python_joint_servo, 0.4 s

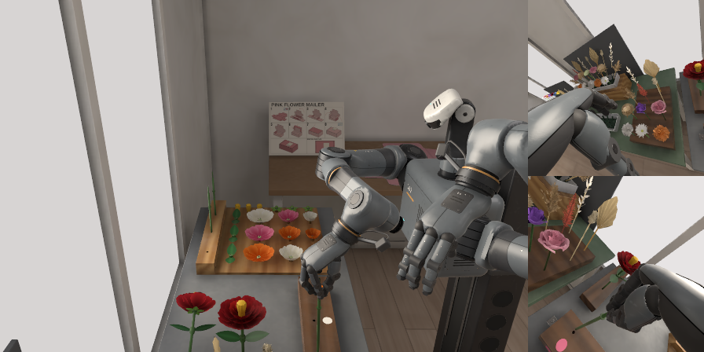R joints 104 4 -68 87 62 -92 90, 444 287 258, 0 0 -100, 97 23 0, 0, tips 17 38 124, 24 48 124, 6 53 124, -13 41 61. L joints 106 135 -58 103 -84 107 -155, 299 478 472, 1 0 -100, -82 -58 -1, 96, tips 17 13 122, 29 -106 123, 6 -107 125, -18 -107 121. Torso joints 584. Base. Camera 594 1067 910, -3 -91 -42, -100 4 -1
right.servo_j([1.822, 0.068, -1.192, 1.513, 1.090, -1.605, 1.569])
right.gripper.move(0.000)
right.move_thumb(0.017, 0.038, 0.124)
right.move_index(0.024, 0.048, 0.124)
right.move_middle(0.006, 0.053, 0.124)
right.move_ring(-0.013, 0.041, 0.061)
left.servo_j([1.859, 2.365, -1.008, 1.804, -1.474, 1.866, -2.702])
left.gripper.move(0.096)
left.move_thumb(0.017, 0.013, 0.122)
left.move_index(0.029, -0.106, 0.123)
left.move_middle(0.006, -0.107, 0.125)
left.move_ring(-0.018, -0.107, 0.121)
torso.move(0.584)
base.move(0.000, 0.000, 0.000)

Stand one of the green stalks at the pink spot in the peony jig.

right.servo_j([1.805, 0.071, -1.204, 1.548, 1.076, -1.609, 1.596])
right.gripper.move(0.001)
right.move_thumb(0.017, 0.042, 0.122)
right.move_index(0.024, 0.046, 0.123)
right.move_middle(0.006, 0.051, 0.124)
